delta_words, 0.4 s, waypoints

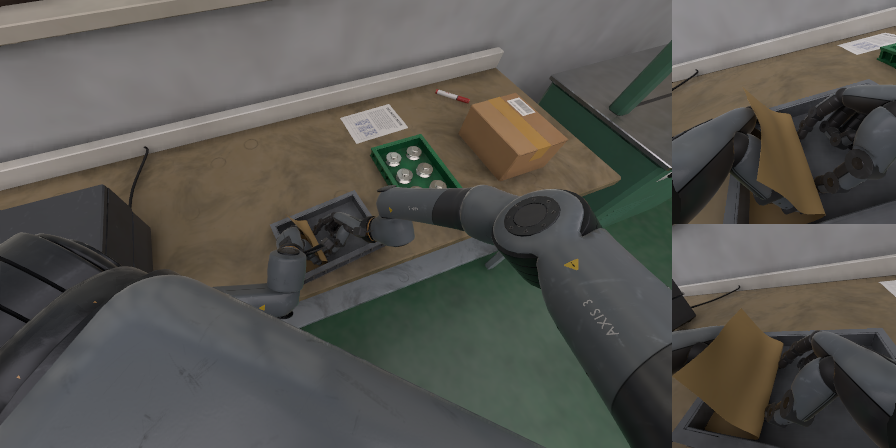R -34 699 361, -64 71 -30, -35 8 93, 35, tips 17 11 124, 27 82 126, 6 44 70, -13 41 61. L -76 704 346, 34 92 19, 55 -3 -83, 57, tips 17 4 124, 28 -96 125, 6 -44 75, -13 -40 67. Camera 1544, 0 86 51, 100 0 0

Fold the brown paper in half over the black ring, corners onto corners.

R left 3 down 1 away 4 ccw 1 tipleft 1 close 1t500501499i500499499m500501499r500501499 L down 1 away 1 tipaway 0 close 3t500498500i500500500m500500500r500500500
